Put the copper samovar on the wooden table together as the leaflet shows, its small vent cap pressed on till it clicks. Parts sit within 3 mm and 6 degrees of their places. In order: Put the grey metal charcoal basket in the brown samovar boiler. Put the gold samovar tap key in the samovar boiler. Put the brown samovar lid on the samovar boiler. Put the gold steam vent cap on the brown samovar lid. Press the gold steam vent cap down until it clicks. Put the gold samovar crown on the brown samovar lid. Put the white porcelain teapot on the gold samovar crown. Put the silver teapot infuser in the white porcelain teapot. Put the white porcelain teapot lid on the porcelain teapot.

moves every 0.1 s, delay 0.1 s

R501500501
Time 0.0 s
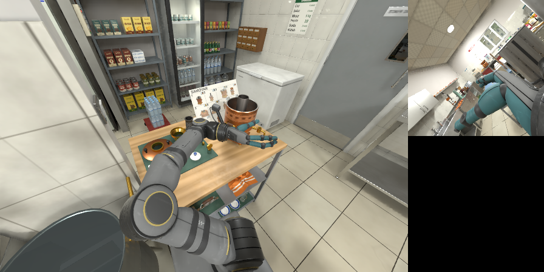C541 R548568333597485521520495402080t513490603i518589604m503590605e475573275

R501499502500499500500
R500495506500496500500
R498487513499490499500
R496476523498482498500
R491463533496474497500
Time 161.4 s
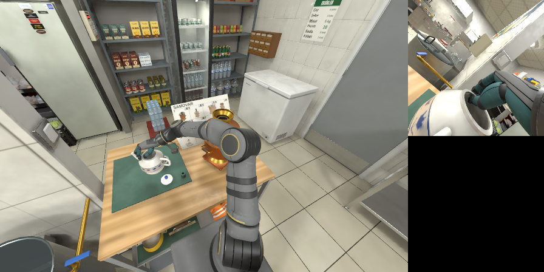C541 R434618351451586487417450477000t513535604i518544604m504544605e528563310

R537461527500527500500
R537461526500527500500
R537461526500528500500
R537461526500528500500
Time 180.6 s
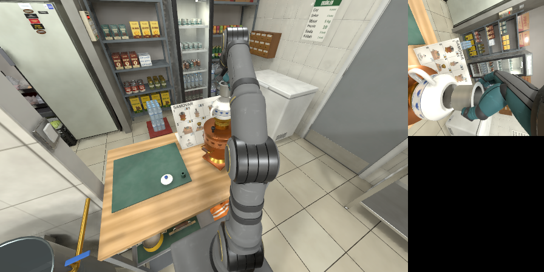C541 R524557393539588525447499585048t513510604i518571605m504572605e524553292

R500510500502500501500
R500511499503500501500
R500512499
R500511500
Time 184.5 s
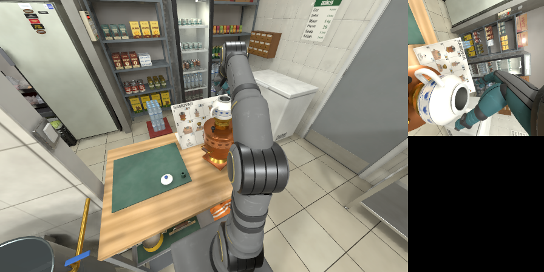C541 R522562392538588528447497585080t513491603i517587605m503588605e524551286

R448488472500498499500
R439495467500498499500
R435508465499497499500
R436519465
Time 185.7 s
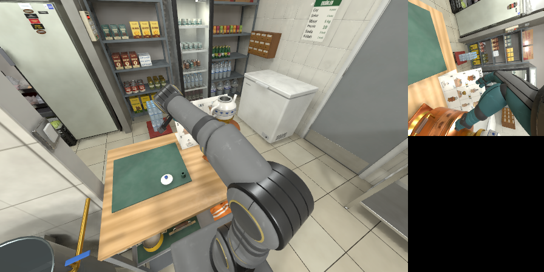C541 R475590366538587530440498580080t513491603i517587605m503588605e523550271

R467569482
R467569482500497499500
R466569481499497499500
R466569481
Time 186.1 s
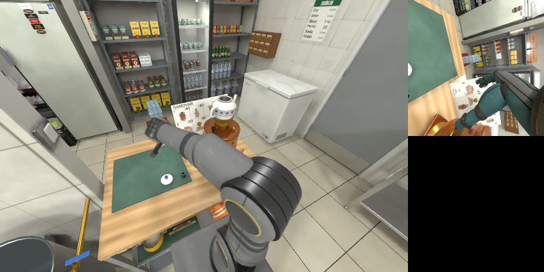C541 R465611360539587531438499579080t513491603i517587605m503588605e520550275

R466569482499497500500
R467569482
R469568483500497500500
R471565484500497500500
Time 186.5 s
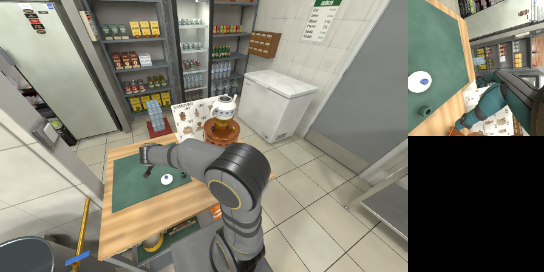C541 R456630355539587532437500578080t513491603i517587605m503588605e515551282

R475558487
R481549490
R487537493
R493526496
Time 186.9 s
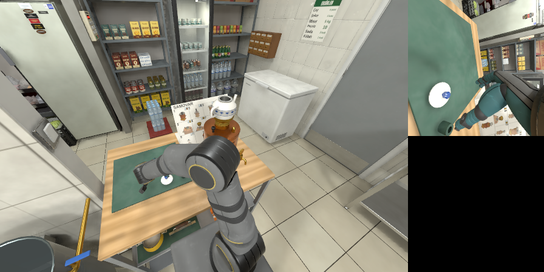C541 R448649351538586532435500576080t513491603i517587605m503588605e505557293

R497515498
hold
hold
hold
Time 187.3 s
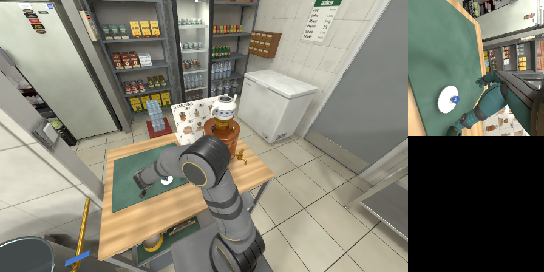C541 R447653350538587533435500576080t513491603i517587605m503588605e503558295

hold
R502505502t500507501i500496500m500496500
R504510503t500512501i500490500m500490500
R506518505t500515501i500487501m500487501
R508523506t500512500i500488500m500487500
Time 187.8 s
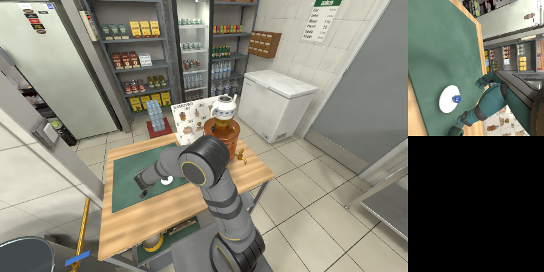C541 R448655351538587532435500576064t513502605i517578605m504579605e502559296

R507526505t500512500i500488500m500488500
R505525504t500506500i500489500m500488500
R503521502t500506500i500495500m500495500
R501516501500499500500t500504500i500496500m500495500
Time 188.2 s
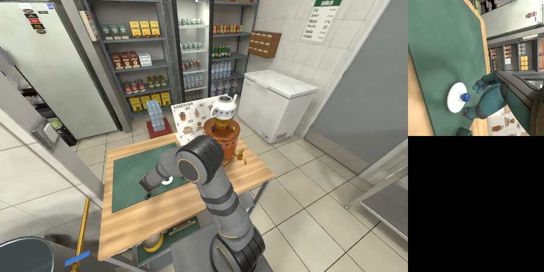C541 R450662352538587532435500576041t513512605i517565605m504566605e500561299

hold
Rt500501500i500498500m500499500
Rt500507499i500494499m500497500
Rt500502500i500498500m500499500
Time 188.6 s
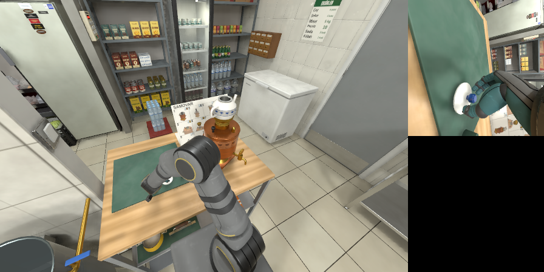C541 R450666352538587533435500576034t513516604i517562605m504563605e498563300

Ri501501500
Rt500498500m500501500
Rt500502500i500497500m500497500
Rt500505500i500495500m500495500
Ri500495500
Rt500504500i500495500m500495500
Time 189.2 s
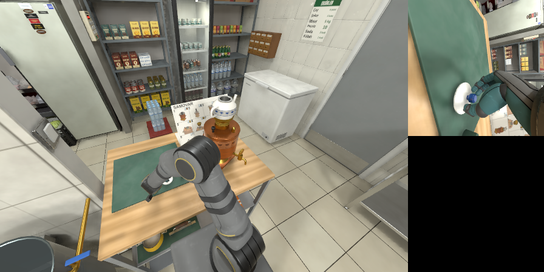C541 R450666352538587533435500576028t513519604i518559605m504560605e498563300

Rt500504500i500495500m500495500
Rt500504500i500495500m500495500
Rt500504500i500495500m500495500
Rt500504500i500495500m500495500
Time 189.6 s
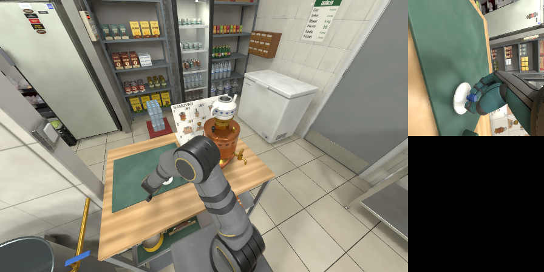C541 R450666352538587533435500576016t513524605i518553605m504553605e498563300

Rt500499500i500499500m500495500
Rt500501500i500498500m500499500
Rt500506498i500496498
Rt501512497i499493498m500499499
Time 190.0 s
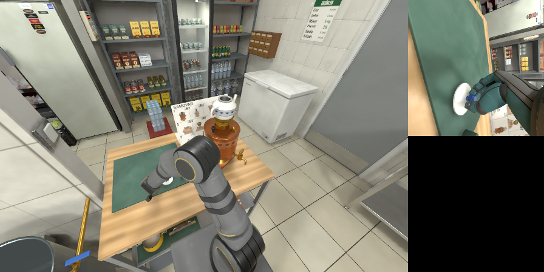C541 R450665352538587533435500576014t513524605i518551606m504550606e498563300

Rt501510497i499495498
R501494501t501509498m500497499
R501487501i500494498
R501473501
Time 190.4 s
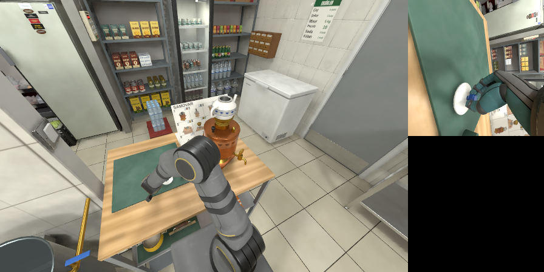C541 R450665352538587533435500576012t513526604i517551605m503550606e498562300

R500461500
R500446500m500497498
R501435500i499493498
R504428503
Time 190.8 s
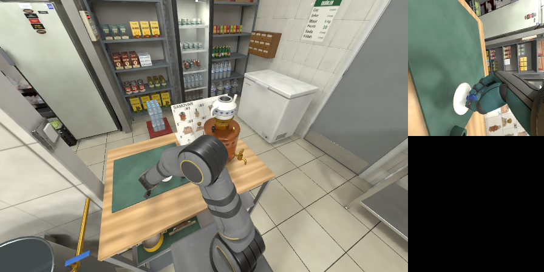C541 R450653352538587533435500576012t513526605i518551605m503550605e505557293

R508426506t501510497
R513427511t501511497i500492498
R519430516
R524432521i500492497
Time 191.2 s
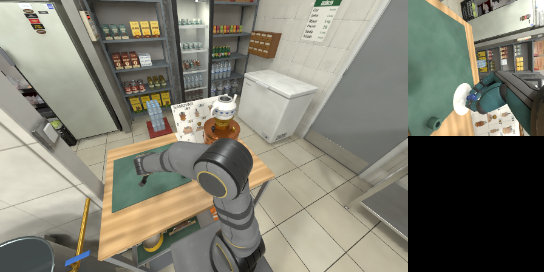C541 R451634354538587533435500576011t513526604i517551606m503550605e512553286

R529435524
R532437527
R535439529
R536440531500499500500
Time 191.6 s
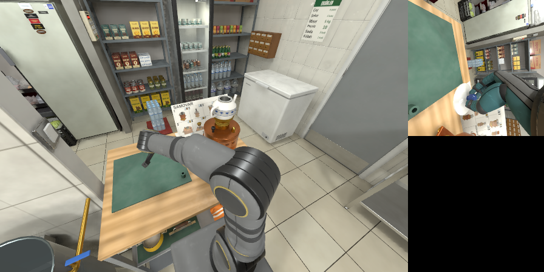C541 R460611361537587533435500576011t513526604i518550605m503550605e519550277

R537440532
R537441532
R538441531
R537441531
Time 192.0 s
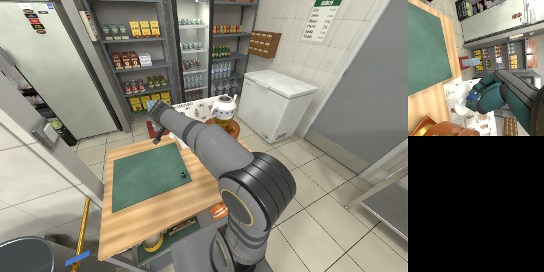C541 R471593371537587533434500575011t513526604i518550605m503550605e521550276

R538441531
R538442531
R540443531
R542445530
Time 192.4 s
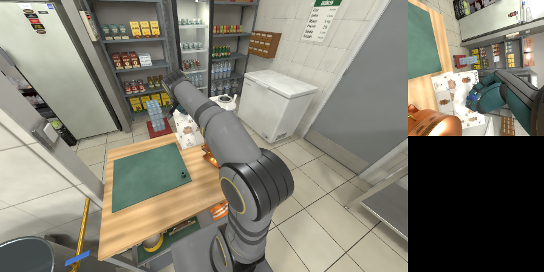C541 R481577379537587533434500575011t513526604i518550605m503550605e521550279

R546448529500499499500
R552453527
R557459523
R563471518
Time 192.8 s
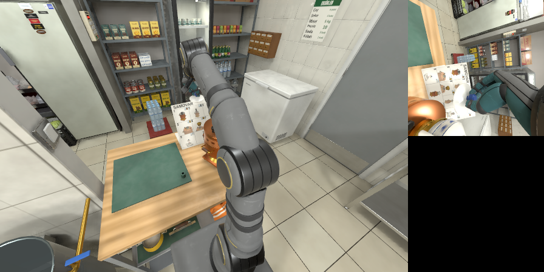C541 R494561388537587533433500575011t513526605i518550605m503550605e520552288

R566483511
R563495507
R554503503
R539510502
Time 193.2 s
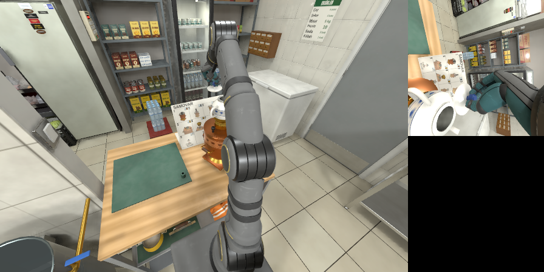C541 R516554393537587533433500574011t513526605i518550605m503550605e524554294

R525514501
R512515501
R505513501
R502509500
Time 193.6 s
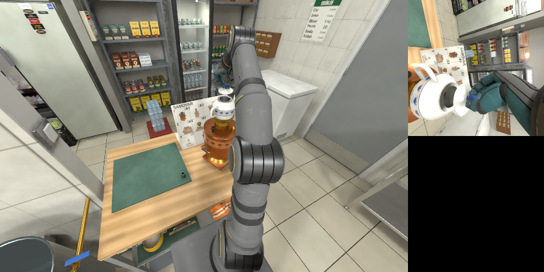C541 R524557393537587533433500574011t513526605i518550605m503550605e526553291

hold
hold
hold
hold
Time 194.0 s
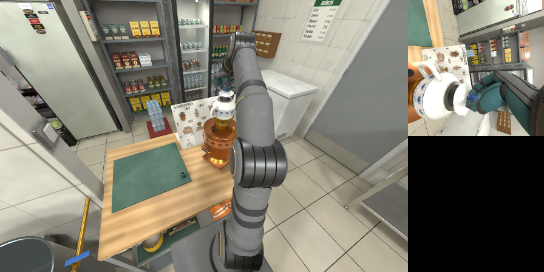C541 R524559393537587533433500574011t513526605i518550605m503550605e526552290

R499503502498500501500
R499506502497500502500
R499509503496500503500
R500510502496500503500
R500511502
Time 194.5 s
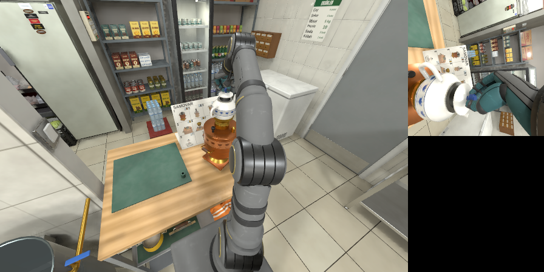C541 R524561393535588530433501574011t513526605i518550605m503550605e526553291

R500511501
R500510501
R500508500
R500506500
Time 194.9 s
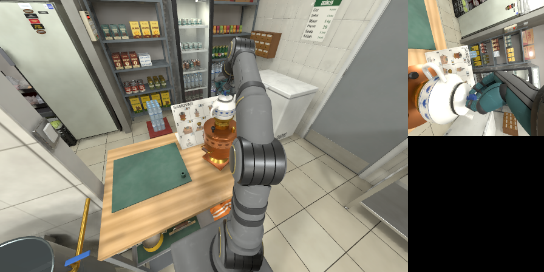C541 R524565393535589529433502574011t513526605i518550605m503550605e526552291

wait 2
Rt502508498i499495499m500498500
Rt502510497i499494498
Rt502511497i499493498
Rt502508498i500494498
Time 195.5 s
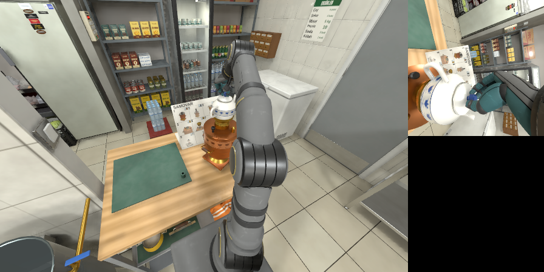C541 R524565393535589529433502574012t512526604i518550606m503550605e526552290

Rt501503499i500498499m500499499
Rt500499500i500501500m500501500
Rt500499500i500502500m500502500
Rt500498500i500502500m500502500
Rt500498500i500503500m500503500
Rt500494500i500507500m500506500
Rt500490500i500513500m500511500
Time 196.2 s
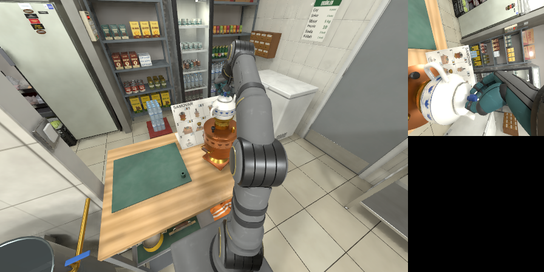C541 R524566393535589529433502574018t512523605i518554605m503553605e526552290

Rt501493500i500510500
Ri500505500
hold
hold
R501499501
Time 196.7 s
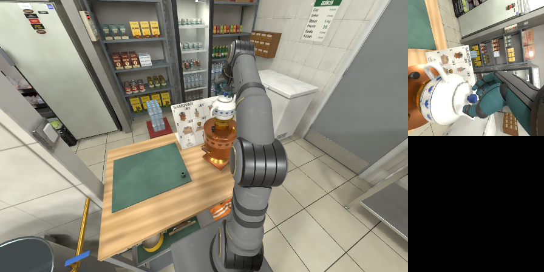C541 R524566393535589529433502574036t513515605i518564606m503563605e526552290

R501493501
R500487500
R495480497
R489476492
R477477481
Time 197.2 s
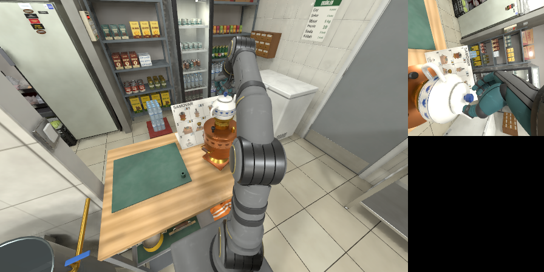C541 R523562393535589529433502574036t513515605i518564606m503563605e526553292

R466480472
R460484467
R461488468
R470491475
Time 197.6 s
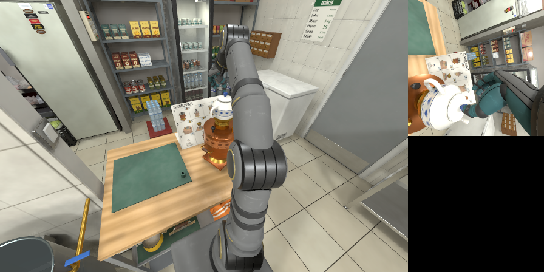C541 R514556385535589529433502574036t513515605i518564606m503563605e524551285

R479494483
R488496490
hold
hold
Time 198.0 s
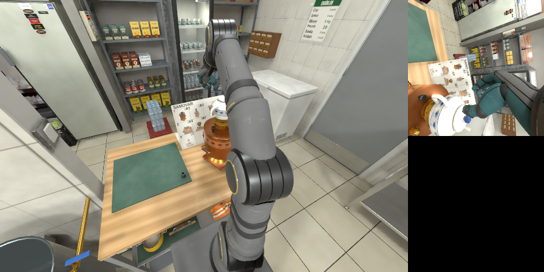C541 R507554379535589529433502574036t513515605i518564606m503563605e523550282

hold
hold
hold
hold
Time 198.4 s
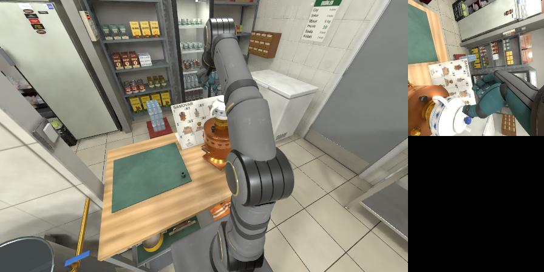C541 R507554379535589529433502574036t513515605i518564606m503563605e523550282

hold
hold
hold
hold
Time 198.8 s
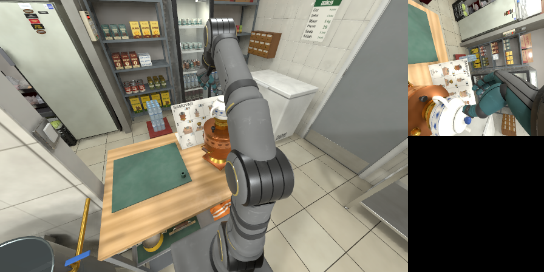C541 R507554379535589529433502574036t513515605i518564606m503563605e523550282

done
